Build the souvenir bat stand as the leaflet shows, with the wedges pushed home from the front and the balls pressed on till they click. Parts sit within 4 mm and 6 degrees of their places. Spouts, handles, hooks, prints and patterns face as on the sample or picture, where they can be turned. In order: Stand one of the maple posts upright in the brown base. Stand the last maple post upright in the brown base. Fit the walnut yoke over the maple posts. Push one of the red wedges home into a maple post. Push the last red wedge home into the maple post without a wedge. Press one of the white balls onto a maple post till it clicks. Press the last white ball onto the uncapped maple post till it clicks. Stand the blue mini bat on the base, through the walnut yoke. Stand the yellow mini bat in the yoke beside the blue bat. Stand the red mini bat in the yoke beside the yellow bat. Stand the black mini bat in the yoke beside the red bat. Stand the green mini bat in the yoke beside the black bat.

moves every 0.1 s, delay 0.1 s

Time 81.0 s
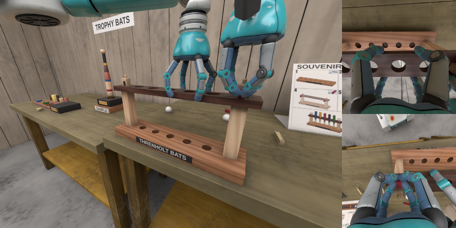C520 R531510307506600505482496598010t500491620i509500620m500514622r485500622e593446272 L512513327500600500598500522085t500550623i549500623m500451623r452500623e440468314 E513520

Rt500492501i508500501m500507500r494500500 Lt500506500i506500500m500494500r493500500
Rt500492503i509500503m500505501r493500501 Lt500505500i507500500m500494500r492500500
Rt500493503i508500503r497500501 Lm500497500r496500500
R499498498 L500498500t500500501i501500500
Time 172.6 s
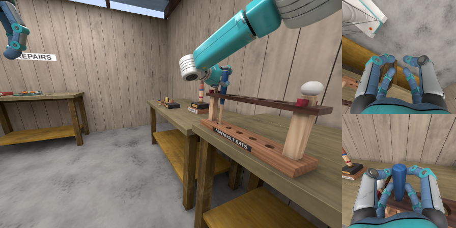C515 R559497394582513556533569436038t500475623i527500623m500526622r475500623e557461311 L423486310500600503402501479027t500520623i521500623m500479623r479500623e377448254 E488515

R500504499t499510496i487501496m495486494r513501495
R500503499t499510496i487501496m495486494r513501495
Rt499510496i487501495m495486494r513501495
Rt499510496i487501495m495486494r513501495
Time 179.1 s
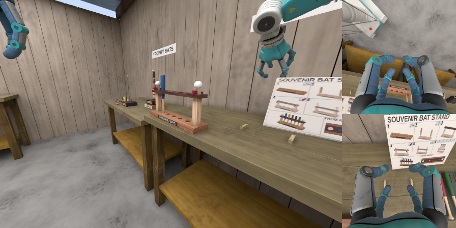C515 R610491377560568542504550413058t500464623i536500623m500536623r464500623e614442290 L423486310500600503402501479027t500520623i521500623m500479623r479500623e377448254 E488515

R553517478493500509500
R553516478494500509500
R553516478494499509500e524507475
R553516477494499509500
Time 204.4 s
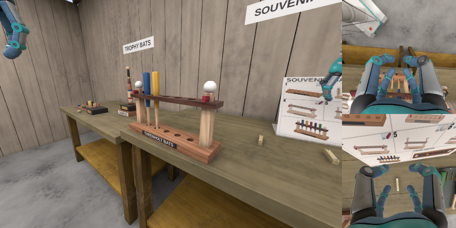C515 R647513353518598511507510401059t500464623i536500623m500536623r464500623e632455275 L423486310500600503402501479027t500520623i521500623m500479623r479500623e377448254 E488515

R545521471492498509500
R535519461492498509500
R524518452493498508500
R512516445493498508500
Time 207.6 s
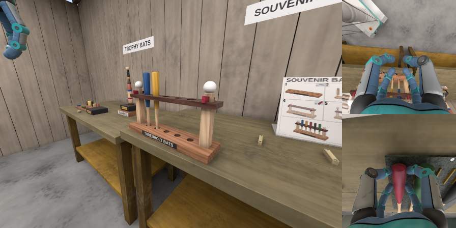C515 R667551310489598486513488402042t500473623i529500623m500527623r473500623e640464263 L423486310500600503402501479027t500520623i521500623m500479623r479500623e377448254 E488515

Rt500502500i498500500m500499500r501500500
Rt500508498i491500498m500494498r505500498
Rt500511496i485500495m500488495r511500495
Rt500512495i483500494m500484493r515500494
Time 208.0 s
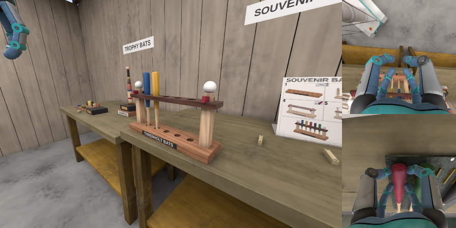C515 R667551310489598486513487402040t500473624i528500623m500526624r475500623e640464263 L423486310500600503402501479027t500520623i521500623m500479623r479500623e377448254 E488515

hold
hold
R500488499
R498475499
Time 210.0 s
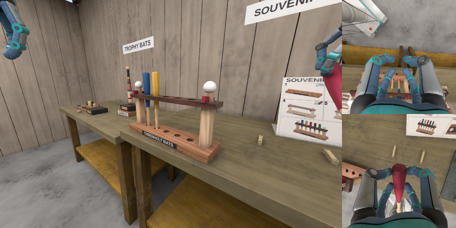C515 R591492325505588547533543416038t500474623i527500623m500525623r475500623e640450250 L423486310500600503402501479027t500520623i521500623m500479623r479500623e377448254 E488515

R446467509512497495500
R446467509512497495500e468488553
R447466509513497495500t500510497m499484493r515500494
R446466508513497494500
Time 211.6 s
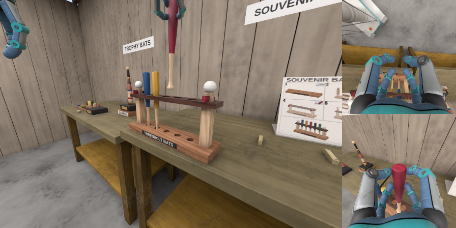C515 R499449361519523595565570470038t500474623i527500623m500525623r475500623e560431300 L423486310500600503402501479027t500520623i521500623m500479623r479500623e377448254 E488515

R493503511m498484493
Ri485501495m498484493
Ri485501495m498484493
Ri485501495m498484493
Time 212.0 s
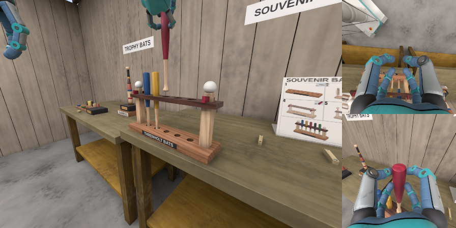C515 R494451368519517597567569474038t500474623i527500623m500525623r475500623e555434301 L423486310500600503402501479027t500520623i521500623m500479623r479500623e377448254 E488515

Ri485501494m498484493r515501494
Ri485501494m498484493r515501494
R500500499i485501494m498484493r515501494
R500505501i485501495m498484493r515501494
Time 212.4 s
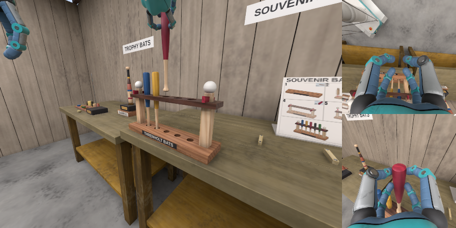C515 R494451368519518597567569474038t500474623i527500623m500525623r475500623e555434301 L423486310500600503402501479027t500520623i521500623m500479623r479500623e377448254 E488515

R501514501i485501495m497484493r515501494
R501526501499500500500i485501495m497484493r515501494
R500533500i485501495m497484493r515501494
R500537500i485501495m497484493r515501494
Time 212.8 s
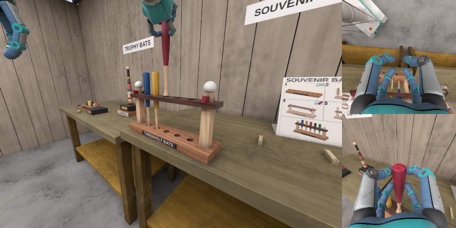C515 R494458369519518596567569474038t500474623i527500623m500525623r475500623e555437302 L423486310500600503402501479027t500520623i521500623m500479623r479500623e377448254 E488515

R501538499i485501495m497484493r515501494
R501538499i485501495m497484493r515501494
R500538499i485501495m497484493r515501494
R500537500i485501495m497484493r515501494
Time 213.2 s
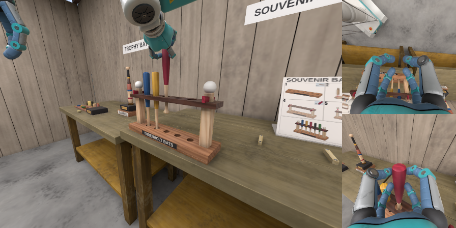C515 R494476369519518596567569474038t500474623i527500623m500525623r475500623e553445306 L423486310500600503402501479027t500520623i521500623m500479623r479500623e377448254 E488515

R501531500i485501495m497484493r515501494
R501522499i485501495m497484493r515501494
R500511499i485501495m497484493r515501494
R500504499i485501495m497484493r515501494
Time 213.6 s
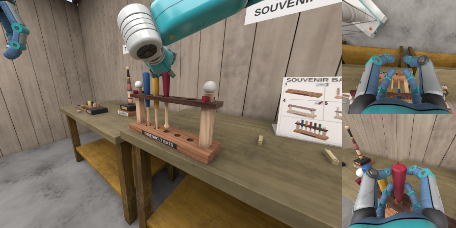C515 R494490369519518597567569474038t500474623i527500623m500525623r475500623e552453308 L423486310500600503402501479027t500520623i521500623m500479623r479500623e377448254 E488515

Ri485501495m497484493r515501494
Ri486501495m497484493r516501494
Ri486501495m497484493r516501494
R500499498i486501495m497484493r516501494e497498499
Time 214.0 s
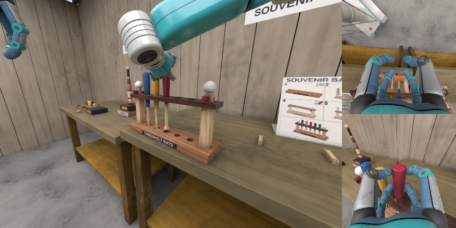C515 R494491369519518596567569474038t500474623i527500623m500525623r475500623e551454309 L423486310500600503402501479027t500520623i521500623m500479623r479500623e377448254 E488515

R499501498i486501494m497484492r516501493e496497498
R499503498t500509497i486501494m497484493r516501493e495497498
R500504499i486501495m497484493e494500499
R500503499i486501495m497483493r515501493e497499499
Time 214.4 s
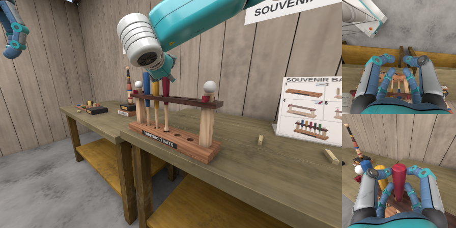C515 R494493369519518597567569474038t500474623i527500623m500525623r475500623e550453308 L423486310500600503402501479027t500520623i521500623m500479623r479500623e377448254 E488515

R500504499i486501495m497484493r515501494e498499499
R500503499i486501495m497484493r515501494e498499499
R500504499i486501495m497484493r515501494
R500504499i486501495m497484493r515501493
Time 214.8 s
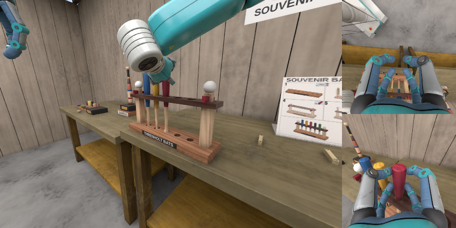C515 R494495369519518597567569474038t500474623i527500623m500525623r475500623e549453308 L423486310500600503402501479027t500520623i521500623m500479623r479500623e377448254 E488515

R501504499i486501495m497484493r515501493
R501504499i486501495m497484493r515501493
R500504499i486501495m497484493r515501493
R500504499i486501495m497484493r515501494
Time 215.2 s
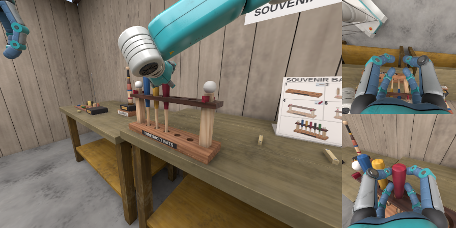C515 R494497369519518597567569474038t500474623i527500623m500525623r475500623e548454308 L423486310500600503402501479027t500520623i521500623m500479623r479500623e377448254 E488515

Ri486501495m497483493r515501493
R501500499i486501495m497483493r516501493
Ri487501495m497484493r515501493
Ri487501495m497484493r515501494
Ri487501495m497484493r515501493
Ri487501495m496484493r515501493
Rt500506498i492501497m498490496r509501496
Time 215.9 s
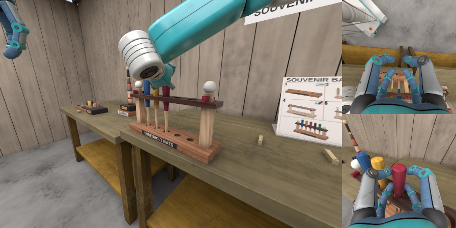C515 R494499369519518597567569474038t500474623i527500623m500525623r475500623e548455308 L423486310500600503402501479027t500520623i521500623m500479623r479500623e377448254 E488515

Rt500501500i498500500m500498500r502500500
Rt500499500i501500500m500501500r499500500
Rt500497500i502500500m500503500r497500500
Rt500497500i503500500m500504500r496500500
Rt500495500i505500500m500506500r493500500
Rt500495500i505500500
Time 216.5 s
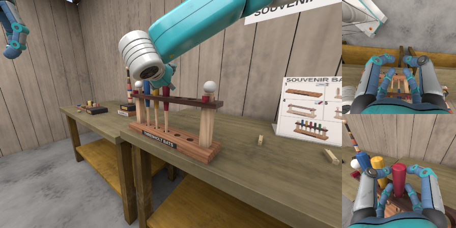C515 R494499369519519596567569474045t500471624i530500623m500528623r472500623e548455308 L423486310500600503402501479027t500520623i521500623m500479623r479500623e377448254 E488515

Ri502500500
Rt500499500
hold
hold
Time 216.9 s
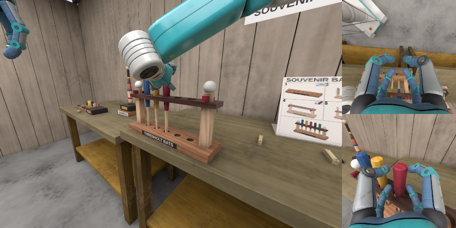C515 R494499369519518597567569474053t500467624i533500623m500533623r467500623e548455308 L423486310500600503402501479027t500520623i521500623m500479623r479500623e377448254 E488515

hold
hold
hold
hold
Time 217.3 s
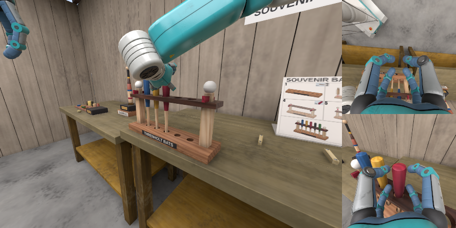C515 R494499369519518597567569474052t500467624i533500623m500533623r467500623e548455308 L423486310500600503402501479027t500520623i521500623m500479623r479500623e377448254 E488515

hold
hold
hold
hold
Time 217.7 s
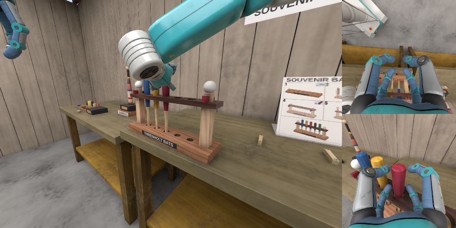C515 R494499369519518597567569474052t500467624i533500623m500533623r467500623e548455308 L423486310500600503402501479027t500520623i521500623m500479623r479500623e377448254 E488515

hold
hold
hold
hold
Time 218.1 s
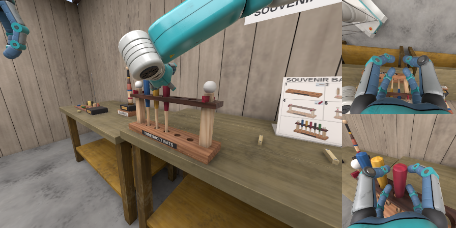C515 R494499369519518597567569474052t500467624i533500623m500533623r467500623e548455308 L423486310500600503402501479027t500520623i521500623m500479623r479500623e377448254 E488515

hold
hold
hold
hold
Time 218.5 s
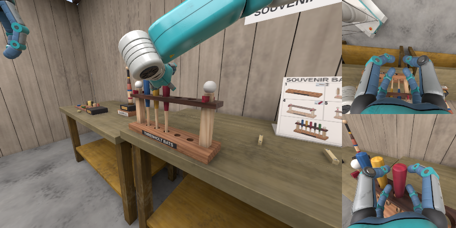C515 R494499369519518597567569474052t500467624i533500623m500533623r467500623e548455308 L423486310500600503402501479027t500520623i521500623m500479623r479500623e377448254 E488515

hold
R499488496t500497500i503500500m500504500r497500500
R500476493
R507462487498501500500m500503500
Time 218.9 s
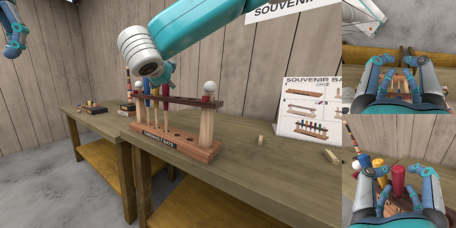C515 R494496368519519596567569474055t500466624i534500623m500534623r466500623e548454308 L423486310500600503402501479027t500520623i521500623m500479623r479500623e377448254 E488515

R518456482496501502500
R535465479494500504500
R551480478491501505500
R559492477489501506500
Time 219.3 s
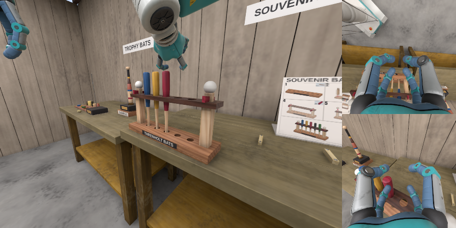C515 R505481360518526595564569468059t500464624i536500623m500536623r464500623e560442306 L423486310500600503402501479027t500520623i521500623m500479623r479500623e377448254 E488515

R559499477489501507500e564489488
R559504477489502506500
R559507477489502506500
R559510477488502506500
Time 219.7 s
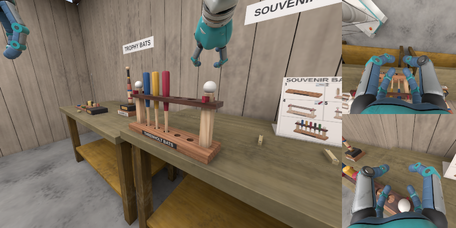C515 R531482350516543589557569456059t500464624i536500623m500536623r464500623e588437301 L423486310500600503402501479027t500520623i521500623m500479623r479500623e377448254 E488515

R558511477488502506500
R557512478489503506500e558507461
R558514478489503505500
R557514478489502505500
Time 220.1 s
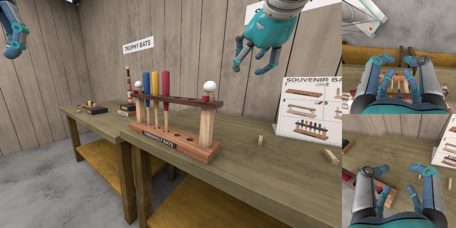C515 R556488340514559579549565442059t500464624i536500623m500536623r464500623e615440287 L423486310500600503402501479027t500520623i521500623m500479623r479500623e377448254 E488515

R558515478489502506500
R558515478489503506500
R557515478489503505500
R557515479489503505500
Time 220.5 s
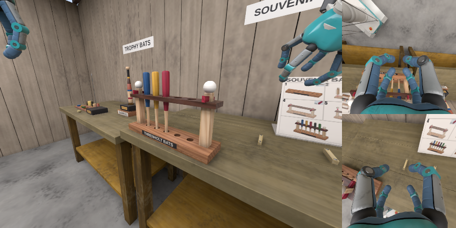C515 R584496329511574566541557429059t500464624i536500623m500536623r464500623e639451255 L423486310500600503402501479027t500520623i521500623m500479623r479500623e377448254 E488515

R557515479489503505500
R557515479489503505500e510519445
R557515479489503504500e505519453
R557516479489503504500e501515460
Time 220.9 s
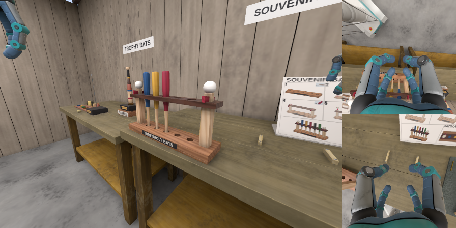C515 R606503321508584554534548420059t500464624i536500623m500536623r464500623e644457235 L423486310500600503402501479027t500520623i521500623m500479623r479500623e377448254 E488515

R557516479489503504500e498510468
R557515479489503504500e497506476
R557516479489504503500e497503483
R557516479489504503500e498502490
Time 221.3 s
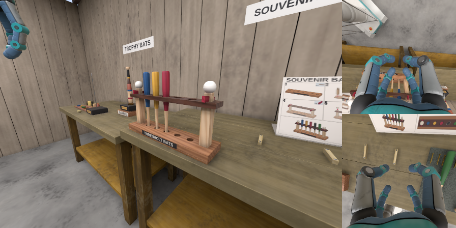C515 R632511311504592538527536411059t500464624i536500623m500536623r464500623e643462220 L423486310500600503402501479027t500520623i521500623m500479623r479500623e377448254 E488515

R557516479488503503500e500502497
R557516479489503503500e501500504
R557516479489503503500e501497507
R557516479489504502500e502496514
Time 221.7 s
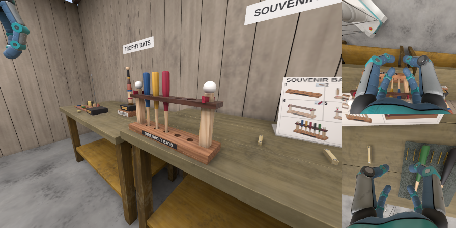C515 R657519301501598522521521404059t500464624i536500623m500536623r464500623e643463218 L423486310500600503402501479027t500520623i521500623m500479623r479500623e377448254 E488515

R557516480488504502500e503496522
R558516480488504502500e503496530
R556517480489503502500
R543515484492503501500
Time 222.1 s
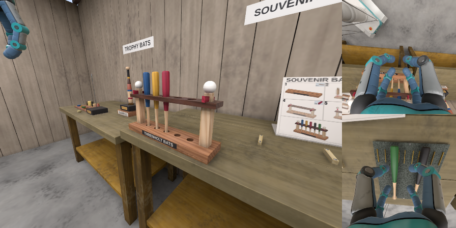C515 R681526292497600504515504401059t500464624i536500623m500536623r464500623e644461227 L423486310500600503402501479027t500520623i521500623m500479623r479500623e377448254 E488515

R530512489494502500500
R525512490495502500500e496492537
R524513491496502500500
R516516495497501500500
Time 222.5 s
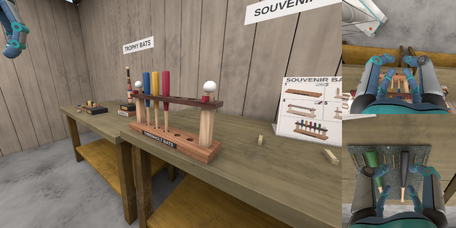C515 R695533286495600494511495401059t500464624i536500623m500536623r464500623e644458243 L423486310500600503402501479027t500520623i521500623m500479623r479500623e377448254 E488515

R507519499
R502515499
hold
hold
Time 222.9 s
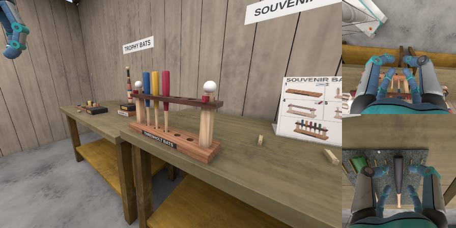C515 R698540285494600493511493401059t500464624i536500623m500536623r464500623e642460256 L423486310500600503402501479027t500520623i521500623m500479623r479500623e377448254 E488515

hold
hold
hold
R500500499
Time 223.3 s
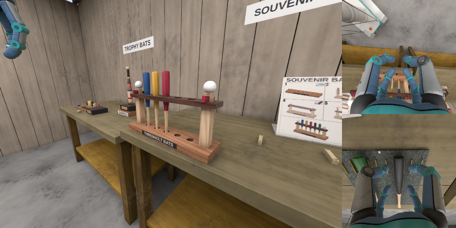C515 R698539285494600493511493401059t500464624i536500623m500536623r464500623e642460256 L423486310500600503402501479027t500520623i521500623m500479623r479500623e377448254 E488515

hold
hold
R499499500
hold
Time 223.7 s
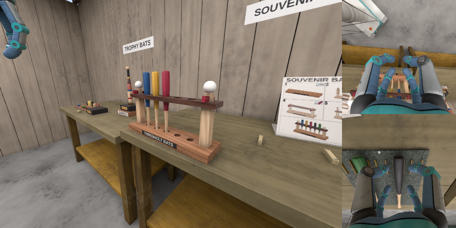C515 R697540285494600493511493401059t500464624i536500623m500536623r464500623e642460256 L423486310500600503402501479027t500520623i521500623m500479623r479500623e377448254 E488515

hold
R500502499
R500506500
R500512501499499500500
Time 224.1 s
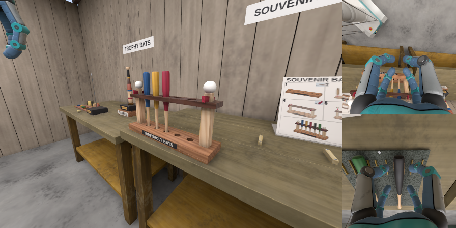C515 R697541285494600493511493401059t500464624i536500623m500536623r464500623e642460256 L423486310500600503402501479027t500520623i521500623m500479623r479500623e377448254 E488515

R501517501498499501500e499516513
R501518501
R500517499
R499512500
